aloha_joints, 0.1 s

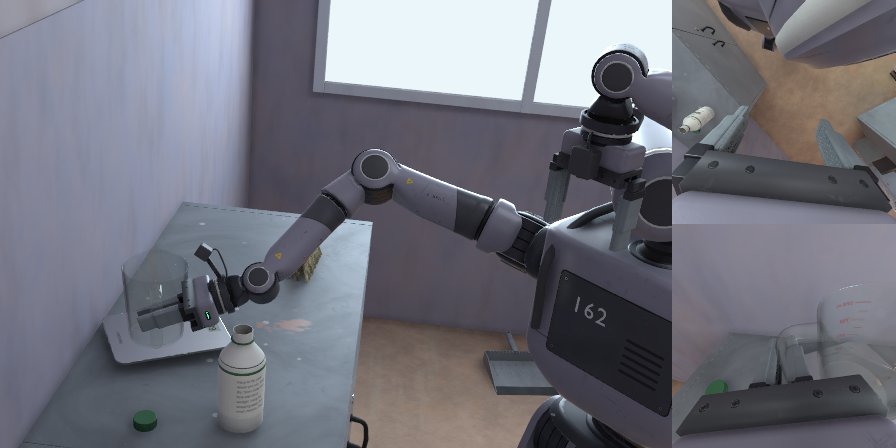R joints -60 121 22 79 2 -32 -53, 613 -604 110, 84 -44 -30, -45 -89 4, 14. L joints 161 -2 -110 61 -18 110 -117, 279 -9 453, 0 0 -100, 0 100 0, 94. Torso joints 367. Camera 1205 535 894, -60 -68 -42, -77 64 8
[2.811, -0.030, -1.916, 1.064, -0.319, 1.916, -2.045, 1.00, -1.042, 2.106, 0.392, 1.382, 0.027, -0.552, -0.931, 0.15, 0.367]

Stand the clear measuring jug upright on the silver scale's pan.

[2.810, -0.033, -1.917, 1.060, -0.320, 1.918, -2.046, 1.00, -1.045, 2.106, 0.389, 1.381, 0.037, -0.545, -0.930, 0.00, 0.367]
